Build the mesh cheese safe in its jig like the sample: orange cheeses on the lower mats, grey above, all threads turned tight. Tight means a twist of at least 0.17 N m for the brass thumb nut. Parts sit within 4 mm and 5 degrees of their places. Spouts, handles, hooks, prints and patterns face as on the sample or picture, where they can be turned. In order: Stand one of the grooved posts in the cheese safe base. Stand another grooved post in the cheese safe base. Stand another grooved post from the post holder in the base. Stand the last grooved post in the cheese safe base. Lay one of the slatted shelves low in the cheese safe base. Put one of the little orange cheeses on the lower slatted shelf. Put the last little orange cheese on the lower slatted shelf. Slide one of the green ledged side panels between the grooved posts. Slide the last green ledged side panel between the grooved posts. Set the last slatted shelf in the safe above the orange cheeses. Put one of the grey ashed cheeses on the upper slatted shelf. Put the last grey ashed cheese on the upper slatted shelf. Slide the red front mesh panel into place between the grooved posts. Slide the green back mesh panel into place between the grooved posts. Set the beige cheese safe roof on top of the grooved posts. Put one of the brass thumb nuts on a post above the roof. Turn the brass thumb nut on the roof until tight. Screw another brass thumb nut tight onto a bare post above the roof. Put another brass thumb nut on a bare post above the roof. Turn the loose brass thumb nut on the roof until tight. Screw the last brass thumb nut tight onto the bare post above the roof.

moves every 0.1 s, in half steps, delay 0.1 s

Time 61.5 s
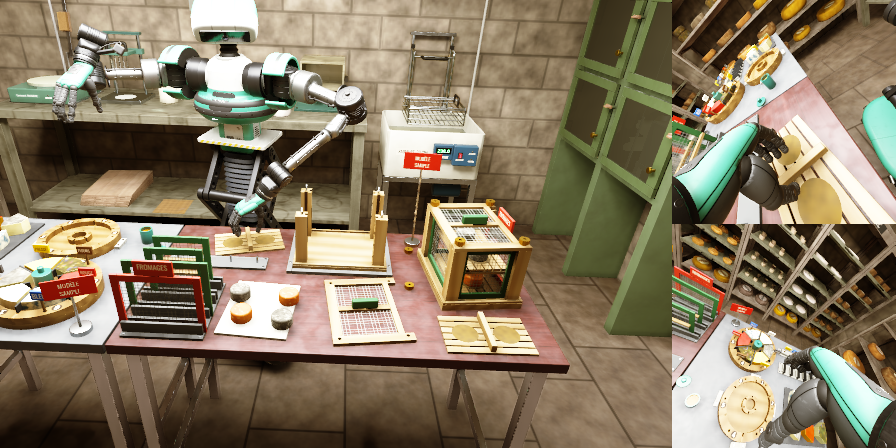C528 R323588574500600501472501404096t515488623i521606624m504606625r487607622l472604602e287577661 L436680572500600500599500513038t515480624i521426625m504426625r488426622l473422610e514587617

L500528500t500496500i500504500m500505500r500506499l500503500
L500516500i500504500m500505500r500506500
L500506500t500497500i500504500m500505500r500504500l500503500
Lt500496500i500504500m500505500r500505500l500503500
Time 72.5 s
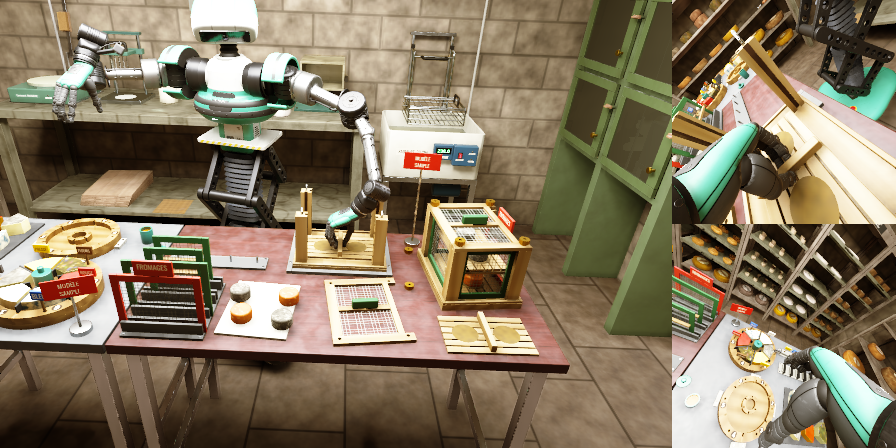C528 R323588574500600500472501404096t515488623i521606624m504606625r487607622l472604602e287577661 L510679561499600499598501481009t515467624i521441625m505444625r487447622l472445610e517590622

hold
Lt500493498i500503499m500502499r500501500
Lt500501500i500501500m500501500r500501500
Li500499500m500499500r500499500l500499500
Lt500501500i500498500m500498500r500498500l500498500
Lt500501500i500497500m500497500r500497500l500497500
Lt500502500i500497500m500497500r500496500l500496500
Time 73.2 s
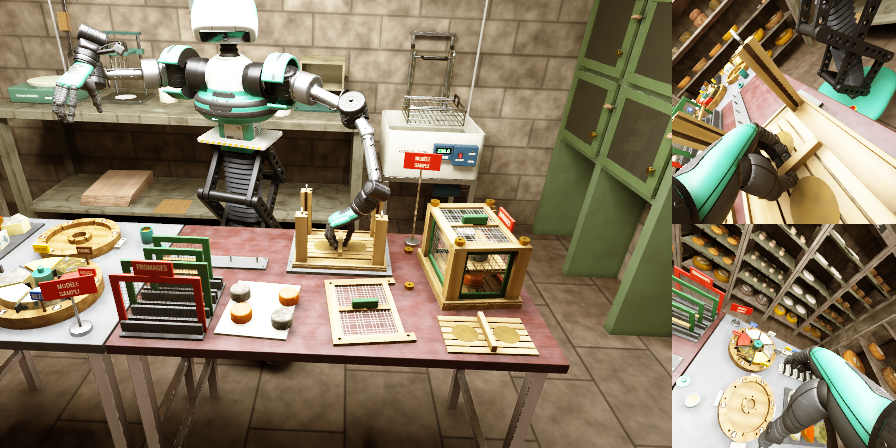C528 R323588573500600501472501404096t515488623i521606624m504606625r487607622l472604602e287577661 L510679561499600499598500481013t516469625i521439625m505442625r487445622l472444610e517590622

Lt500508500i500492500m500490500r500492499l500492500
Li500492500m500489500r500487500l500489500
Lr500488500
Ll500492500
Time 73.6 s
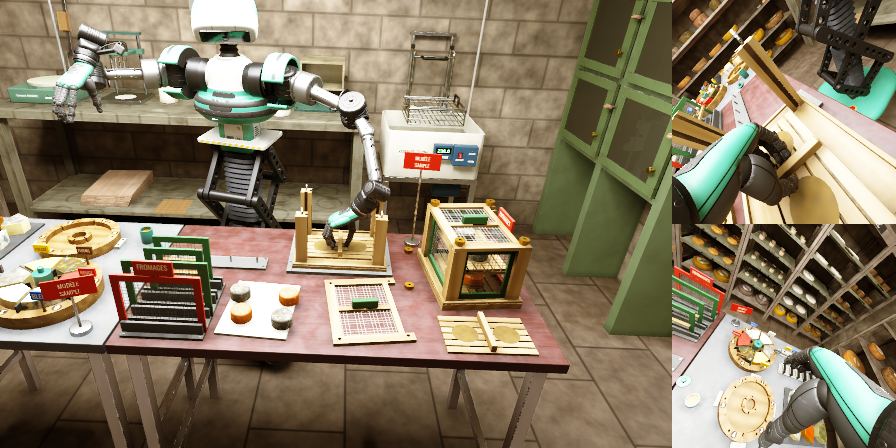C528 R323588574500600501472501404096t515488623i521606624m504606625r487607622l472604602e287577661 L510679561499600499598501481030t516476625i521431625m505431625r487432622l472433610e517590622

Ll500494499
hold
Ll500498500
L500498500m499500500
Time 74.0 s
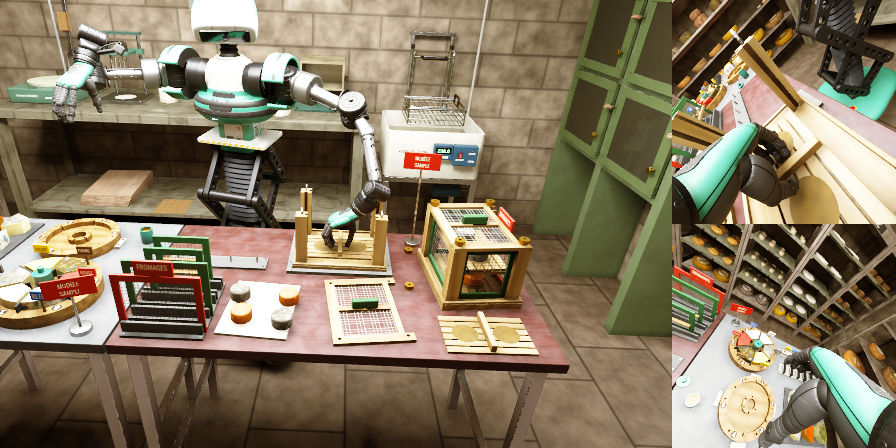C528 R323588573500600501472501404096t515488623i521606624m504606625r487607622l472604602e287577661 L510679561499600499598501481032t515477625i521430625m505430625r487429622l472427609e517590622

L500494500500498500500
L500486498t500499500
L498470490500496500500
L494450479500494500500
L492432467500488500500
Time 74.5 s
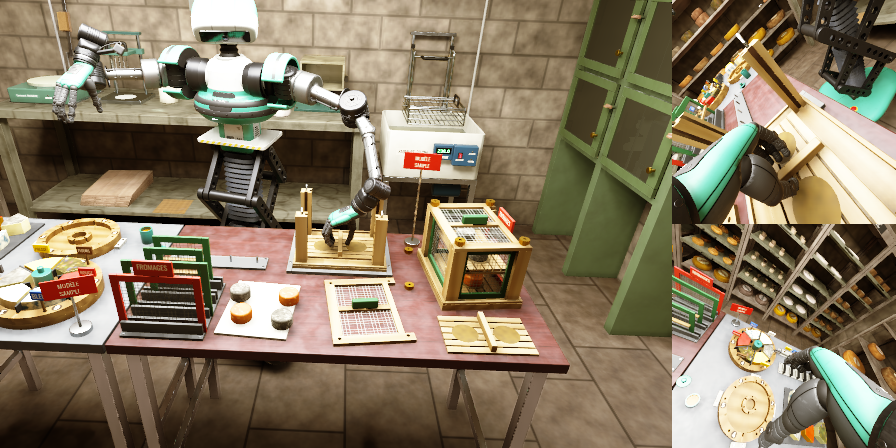C528 R323588574500600501472501404096t515488623i521606624m504606625r487607622l472604602e287577661 L509673558499600499599500484031t516476625i521430625m504430625r487429622l472427609e518588623

L490420455500482500500
L485414444500476500500
L480410437500474500500
L471412434500470500500
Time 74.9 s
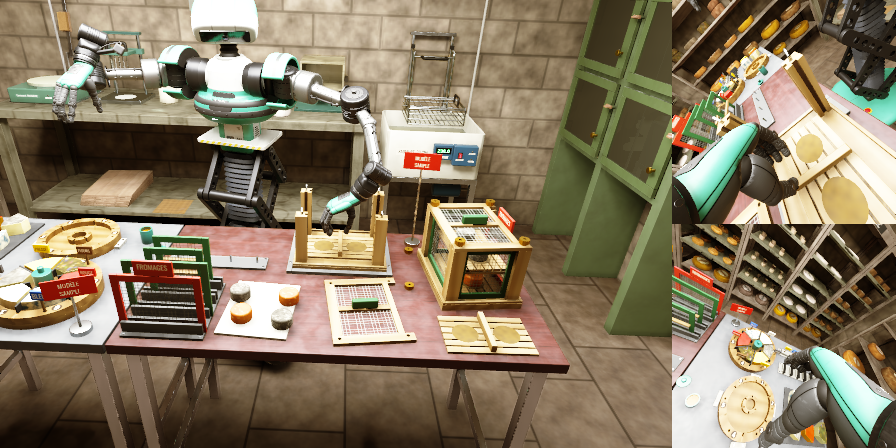C528 R323588574500600501472501404096t515488623i521606624m504606625r487607622l472604602e287577661 L507659550499600499600501497031t516476625i521430625m504430625r487429622l472427609e518585621

L466414437500468500500
L457420443500466500500
L448426449500464500500e497474496
L437436459500462500500
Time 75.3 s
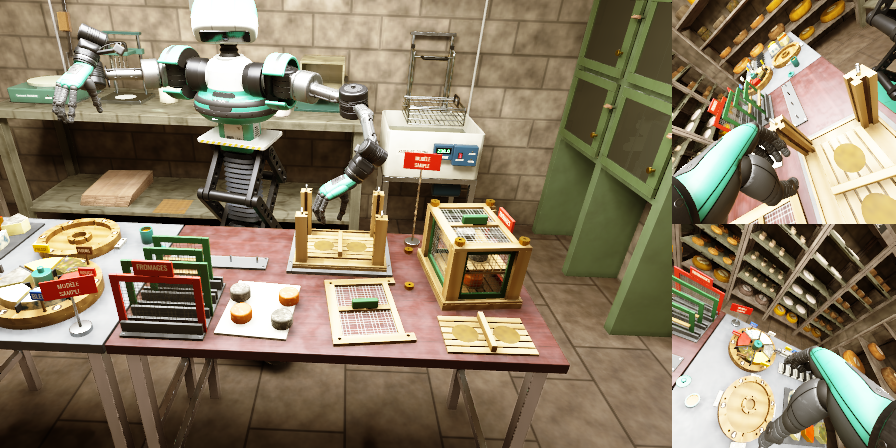C528 R323588573500600501472501404096t515488623i521606624m504606625r487607622l472604602e287577661 L500642537500600500598500519031t516476625i521430625m504430625r487429622l472427609e516581619

L427442471500462500500
L421450482500460500500
L415454492498460500500
L416460499498464500500
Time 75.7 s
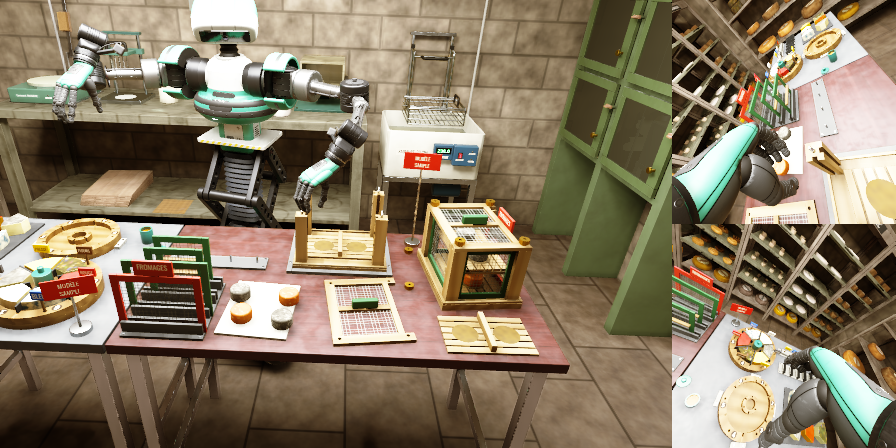C528 R323588573500600501472501404096t515488623i521606624m504606625r487607622l472604602e287577661 L483630531500600500588500548031t516476625i521430625m504430625r487429622l472427609e518577622

L421466505500470502500
L440472505500476502500
L460482503500484500500
L478490502500490500500
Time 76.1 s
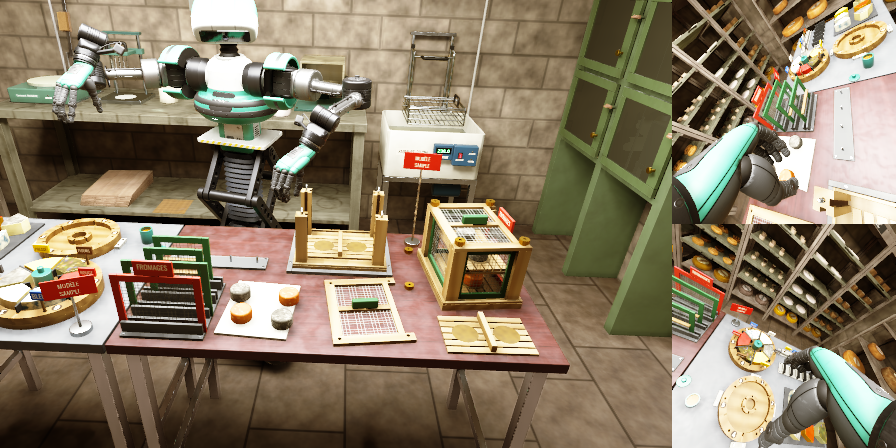C528 R323588574500600501472501404096t515488623i521606624m504606625r487607622l472604602e287577661 L471624532500600500579500562031t516476625i521430625m504430625r487429622l472427609e519576623

hold
hold
hold
hold
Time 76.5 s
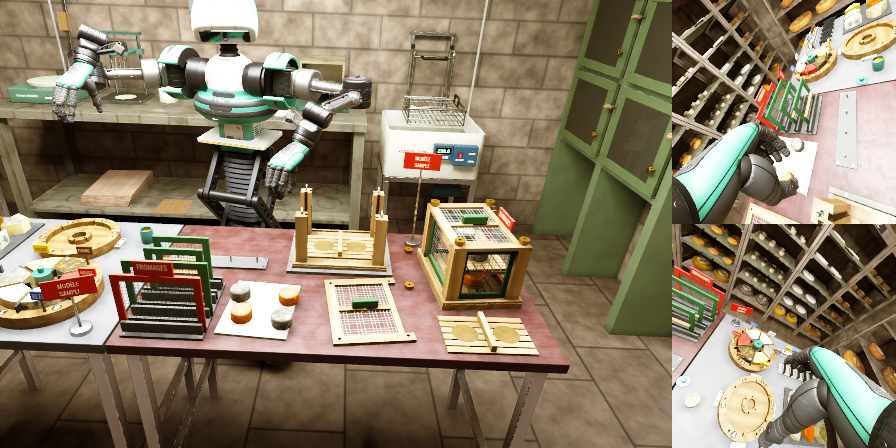C528 R323588573500600501472501404096t515488623i521606624m504606625r487607622l472604602e287577661 L469624532500600500577500564031t516476625i521430625m504430625r487429622l472427609e519576623

L500500502
hold
L502502502
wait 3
B500501499
B502507493
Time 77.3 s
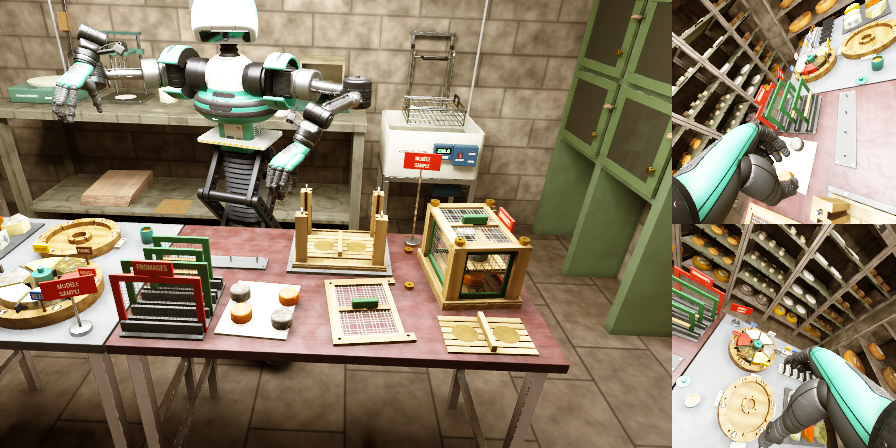C528 R323588573500600501472501404096t515488623i521606624m504606625r487607622l472604602e287577661 L470624532500600500577500564031t516476625i521430625m504430625r487429622l472427609e519576623

L500498500 B504520481
B508535467
B511547456
B514554449
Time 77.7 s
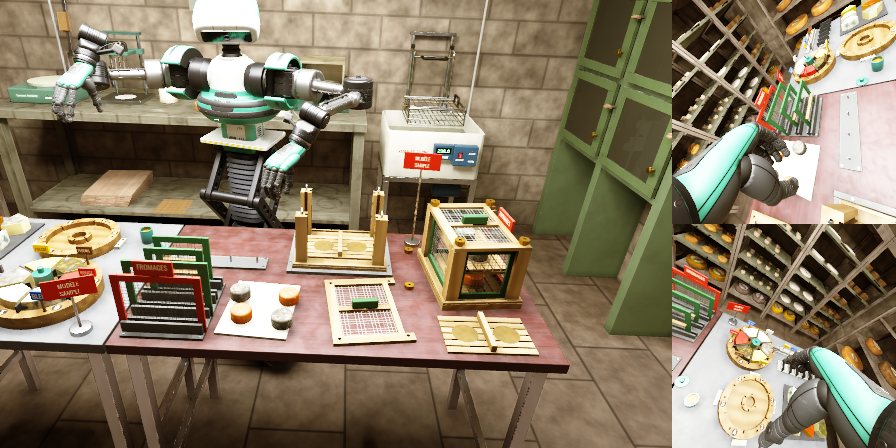C528 R323588576501600500466500406096t515488623i521606624m504606625r487607622l472604602e296577665 L467623525501600500581500559031t516476625i521430625m504430625r487429622l472427609e525576608

B514557446
B514555448
B512548454
B509537464
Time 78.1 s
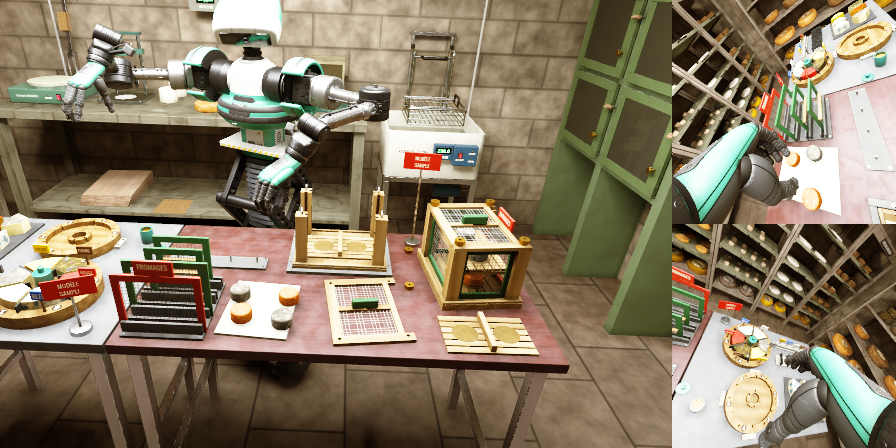C528 R330588575500600501453501412096t515488623i521606624m504606625r487607622l472604602e314577669 L465624504500600500589500546031t516476625i521430625m504430625r487429622l472427609e532576580

B505523477
hold
hold
hold
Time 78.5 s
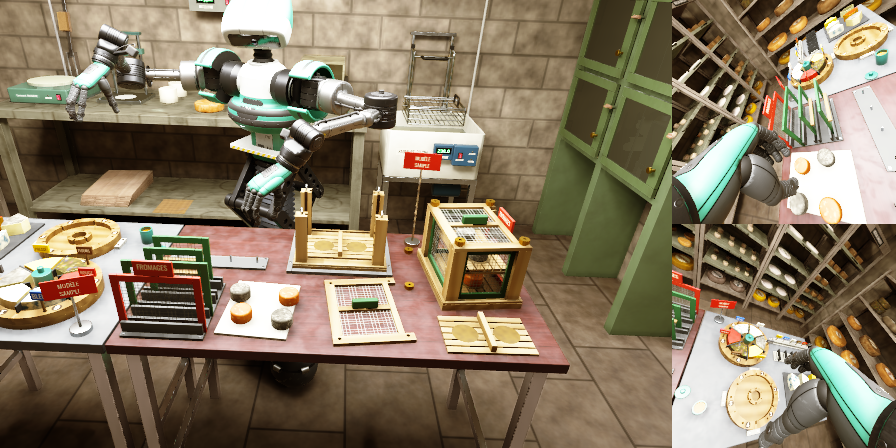C528 R331588575500600501448501415096t515488623i521606624m504606625r487607622l472604602e318577670 L462624497500600501591500541031t516476625i521430625m504430625r487429622l472427609e533576573

hold
hold
hold
hold
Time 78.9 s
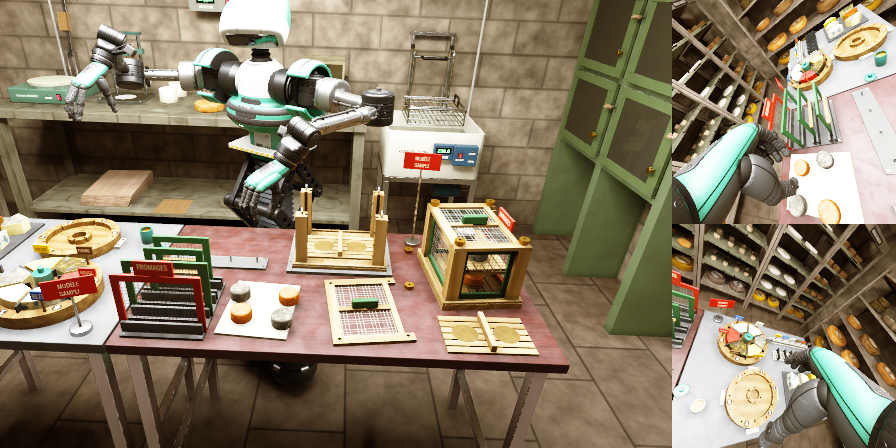C528 R330588577501600500448501415096t515488623i521606624m504606625r487607622l472604602e318577670 L461624498500600500591500541031t516476625i521430625m504430625r487429622l472427609e533576573

hold
hold
L496506499500496500500t499504500i500496500m500496500r500496500l500497500
L494520491500492500500t499509500i500491500m500491500r500491500l500491500
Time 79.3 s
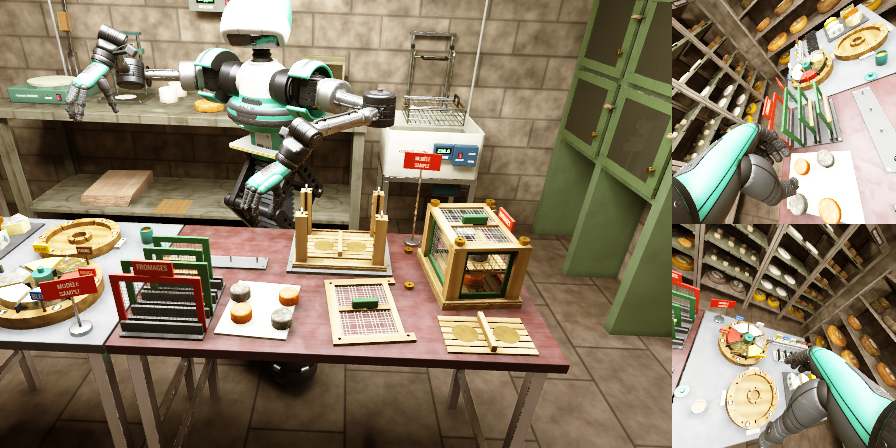C528 R330588577501600500448501415096t515488623i521606624m504606625r487607622l472604602e318577670 L461624498500600500591500542033t515477625i521429625m504429625r487428622l472426609e533576573

L490542481500486500500t500514500i500486500m500486500r500487500l500486500
L485560472500480500500t500517500i500484500m500484500r500485500l500485499
L479580465500472500500r500488500
L472592459500468500500
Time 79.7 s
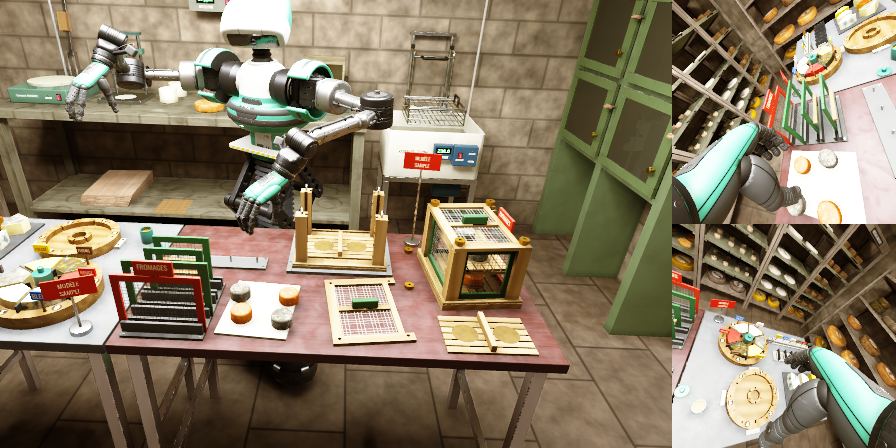C528 R330588576500600500448501415096t515488623i521606624m504606625r487607622l472604602e318577670 L459633494500600501586500552064t515493625i521413626m504413625r487413622l472410609e529578570

L471600457498464500500r500498500
L471602455498464500500l500499500e447520469
L473602454498464500500e439518469
L471596455498464500500e431526468
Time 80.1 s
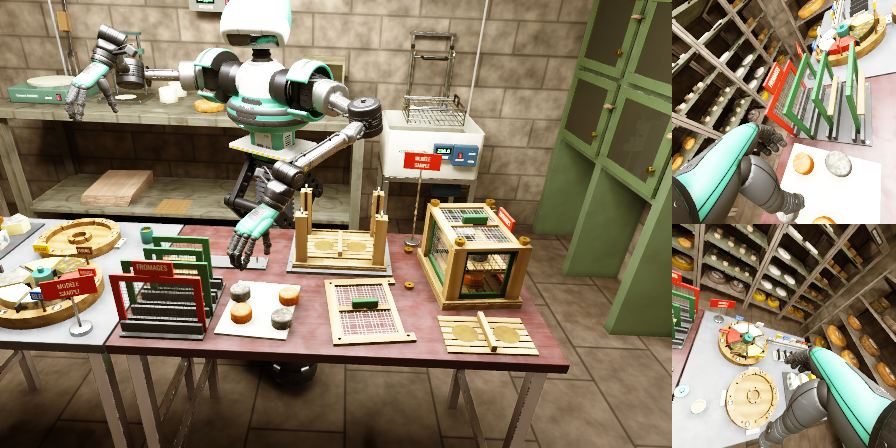C528 R330588576500600500448501415096t515488623i521606624m504606625r487607622l472604602e318577670 L453656483500600501568499573072t515497625i521410625m504410625r487409622l472408608e518582563

L474586460498468498500e432530474
L480574467498474498500
L485550476498482500500
L491532485498488500500
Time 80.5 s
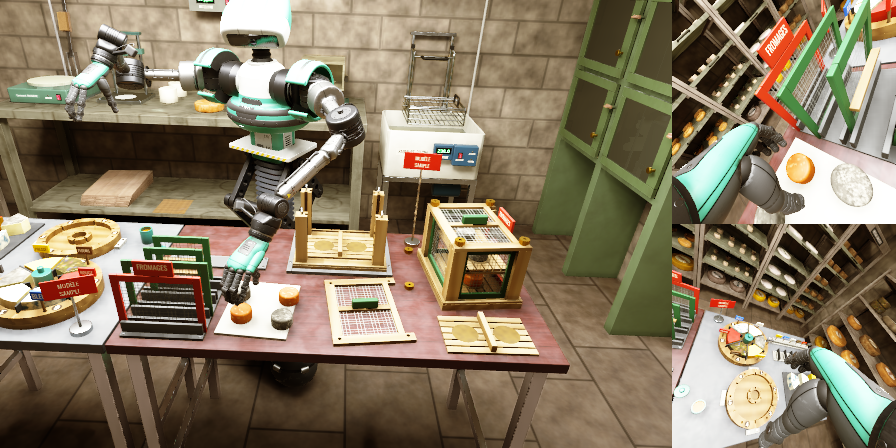C528 R330588576500600500448501415096t515488623i521606624m504606625r487607622l472604602e318577670 L448671477501600501554499584072t515497625i521410625m504410625r487409622l472408608e506588559

L497512493
L500504498
hold
L500500500500498500500
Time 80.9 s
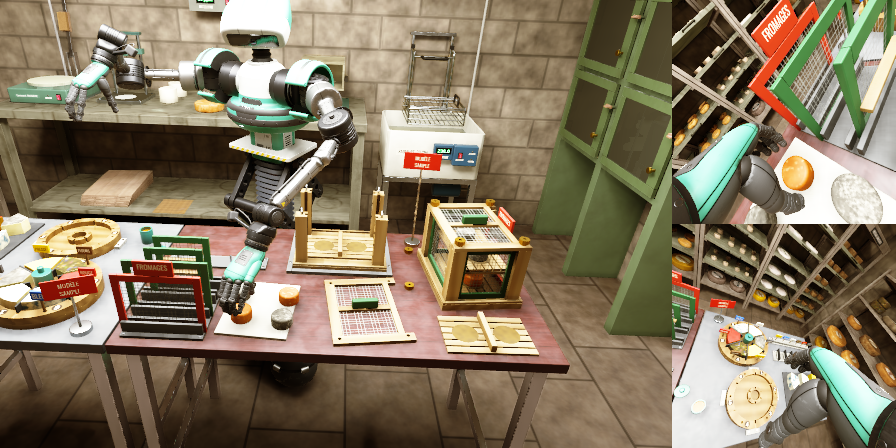C528 R330588576500600500448501415096t515488623i521606624m504606625r487607622l472604602e318577670 L448673476501600500551500586072t515497625i521410625m504410625r487409622l472408608e505589559

hold
hold
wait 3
L502498500
hold
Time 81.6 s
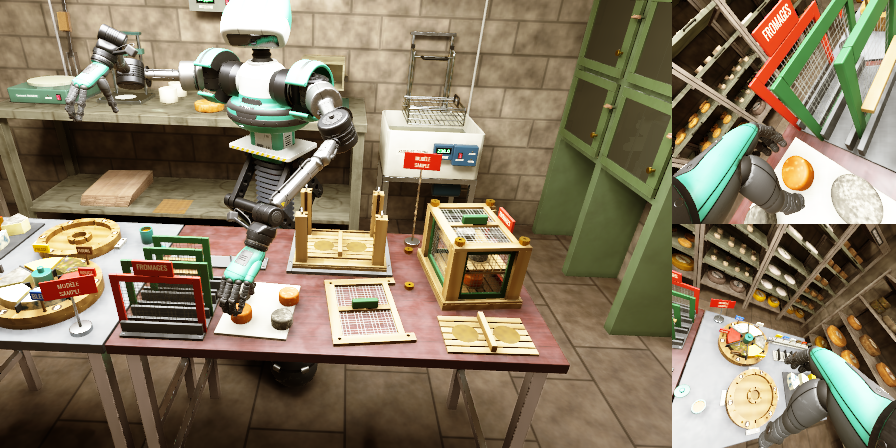C528 R330588576501600500448501415096t515488623i521606624m504606625r487607622l472604602e318577670 L448673476501600500551500586072t515497625i521410625m504410625r487409622l472408608e505589559

hold
hold
L502520500t500496500i500505500m500505500r500504500l500505501
L502538500l500505501
L500546500i500505500m500505500r500505500l500504500
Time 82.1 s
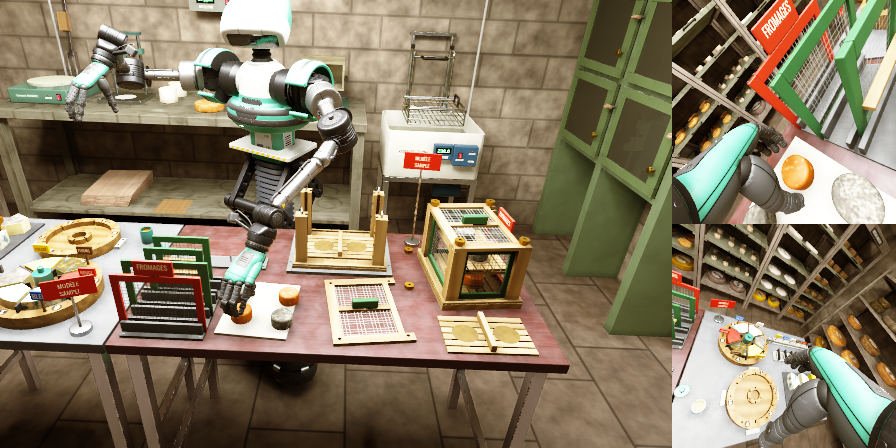C528 R330588576501600500448501415096t515488623i521606624m504606625r487607622l472604602e318577670 L448677476501600500551499586065t515494625i521414625m504414625r487412622l473415610e503591559

L498536500t500497500i500505500m500505500r500505500l500499499
L500522500t500497500i500505500m500505500r500505500
Lt500496500i500505500m500505500r500505500l499497498
Lt500496500i500505500m500505500r500505500l499497498
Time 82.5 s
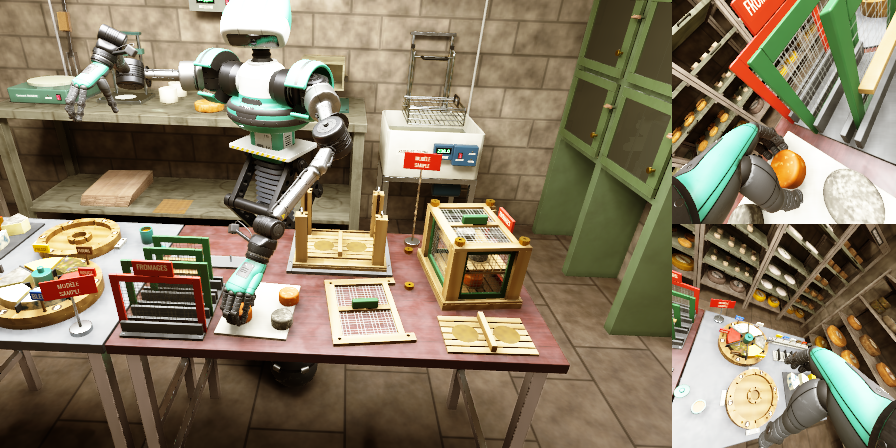C528 R330588576501600500448501415096t515488623i521606624m504606625r487607622l472604602e318577670 L448682475501600500551499586056t515491625i521420625m504420625r487418622l474417611e501595559

Lt500496500i500505500m500505500r500505500l499497498
Lt500496500i500505500m500505500r500505500l499492498
Lt500496500i500505500m500505500r500505500
Lt500499500i500501500m501500500r500506500
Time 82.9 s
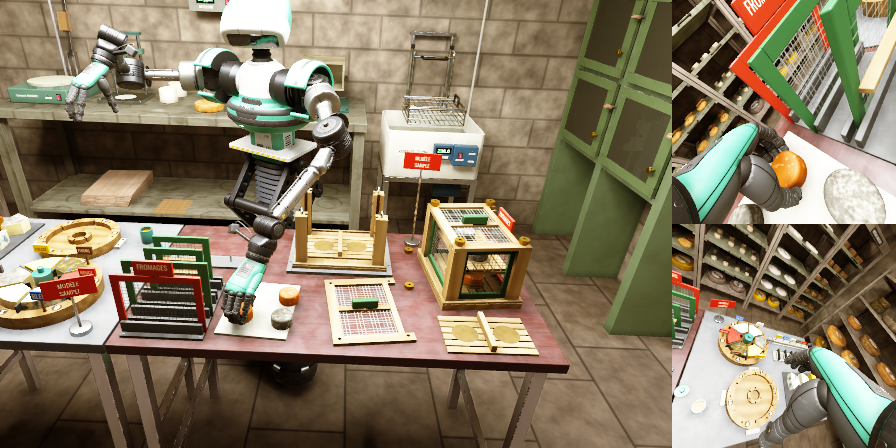C528 R330588576501600500448501415096t515488623i521606624m504606625r487607622l472604602e318577670 L448682475501600500551500586049t515489625i521424626m504425625r487425622l473412610e501594559

Lt500494499i499502499m500500499
Lt501489499i499504499m500501499
Lt501488499i500506499m500503499
L502494502500502500500
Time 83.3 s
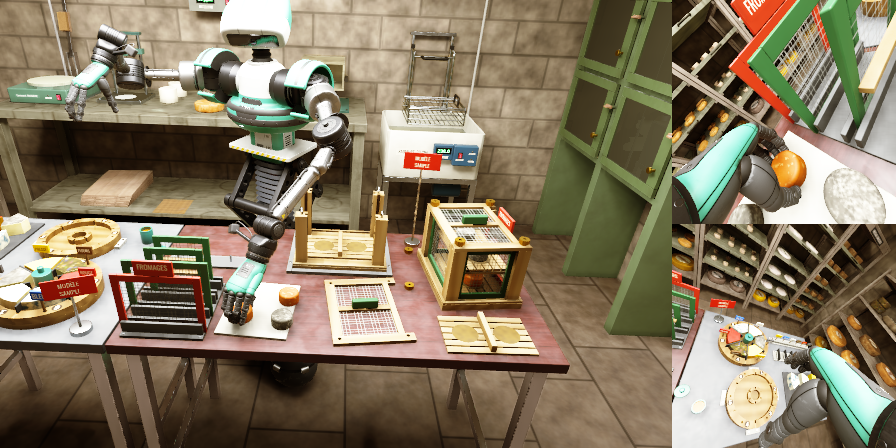C528 R330588576501600500448501415096t515488623i521606624m504606625r487607622l472604602e318577670 L448682475501600500551500586047t515486624i521424625m504424625r487429622l472410609e501595559

L505488505t500489499i500508499m500505499r500502500
L511478514
L519468523500502500500m500505499
L530452531500504500500
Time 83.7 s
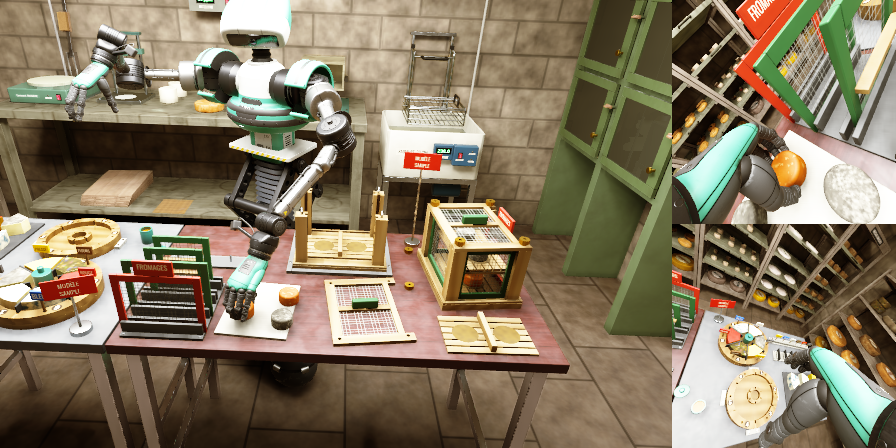C528 R330588576501600500448501415096t515488623i521606624m504606625r487607622l472604602e318577670 L450678478501600500552500586046t515486624i521425625m504425625r487431622l472410609e506591559

L538442540500506500500e573454521
L543438547500506500500
L544440551502506500500
L541444545502506500500
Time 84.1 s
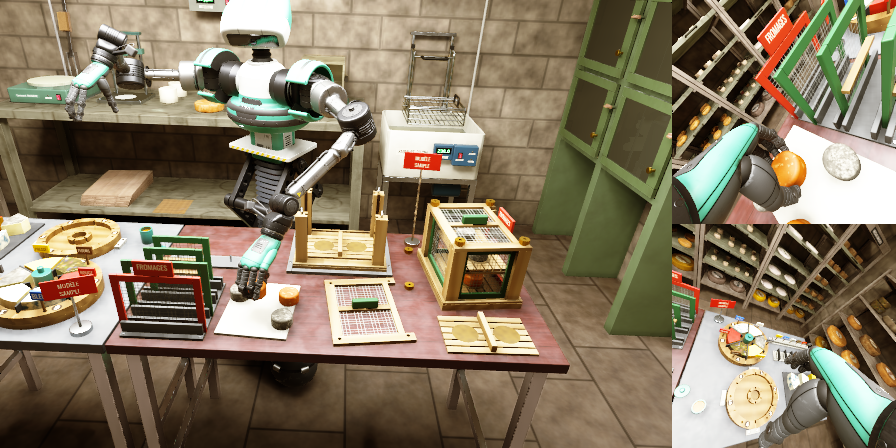C528 R330588576501600500448501415096t515488623i521606624m504606625r487607622l472604602e318577670 L458666486501600499555500583046t515486624i521425625m504425625r487431622l472410609e522583565

L533452536
L523466526502504500500
L513478516
L505490507
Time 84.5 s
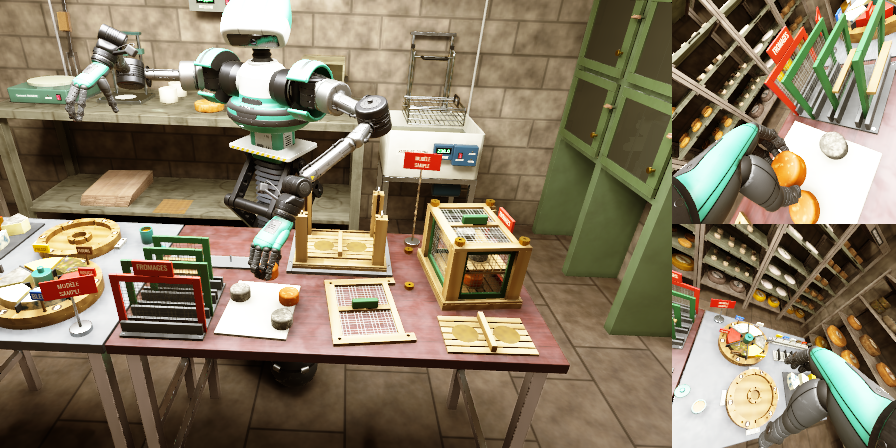C528 R330588576501600500448501415096t515488623i521606624m504606625r487607622l472604602e318577670 L464659492501600500557499582046t515486624i521425625m504425625r487431622l472410609e530581571

hold
hold
B500499501
B501492509
B504478524
